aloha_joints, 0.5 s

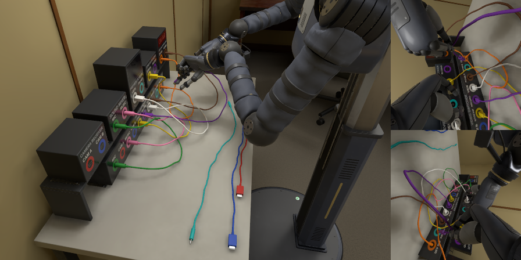R joints 0 60 -33 127 27 -29 -38, 459 -208 170, 74 -12 -66, 16 99 0, 0, tips 15 38 126, 17 53 126, 6 45 63, -10 43 56, -22 42 51. L joints 22 2 -63 103 -26 -76 -7, 491 -66 171, 63 42 -65, -56 83 -1, 15, tips 15 -26 124, 15 -68 125, 6 -43 74, -10 -41 66, -22 -39 60. Torso joints 800. Base. Camera 266 829 673, 15 -78 -61, -98 -18 0
[0.392, 0.037, -1.100, 1.799, -0.457, -1.324, -0.123, 0.15, 0.015, -0.026, 0.124, 0.015, -0.068, 0.125, 0.006, -0.043, 0.074, -0.010, -0.041, 0.066, -0.022, -0.039, 0.060, 0.004, 1.051, -0.573, 2.211, 0.468, -0.508, -0.665, 0.00, 0.015, 0.038, 0.126, 0.017, 0.053, 0.126, 0.006, 0.045, 0.063, -0.010, 0.043, 0.056, -0.022, 0.042, 0.051, 0.800, 0.000, 0.000, 0.000]

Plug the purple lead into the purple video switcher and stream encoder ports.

[0.392, 0.037, -1.100, 1.800, -0.457, -1.324, -0.123, 0.15, 0.015, -0.025, 0.124, 0.015, -0.067, 0.125, 0.006, -0.044, 0.074, -0.010, -0.041, 0.065, -0.021, -0.039, 0.060, -0.356, 0.779, -0.365, 2.282, 0.000, -0.660, -0.474, 0.00, 0.016, 0.058, 0.119, 0.020, 0.035, 0.119, 0.006, 0.045, 0.063, -0.011, 0.043, 0.056, -0.022, 0.042, 0.051, 0.800, 0.000, 0.000, 0.000]
